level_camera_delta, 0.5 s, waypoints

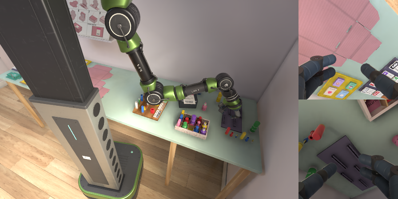R 439 659 606, 21 95 24, -59 -7 80, 35, tips 0 -27 145, 12 25 147, -12 25 146. L -685 597 1065, -19 96 21, -98 -17 -10, 39, tips 0 29 145, 12 -27 146, -12 -27 146. Base. Camera 792, -1 67 74, 100 1 0

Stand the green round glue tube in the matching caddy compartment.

R651517459509529481501t500500500i500499500m500500501 L500500500500500500501t500500500i500500500m500500500 B500500500
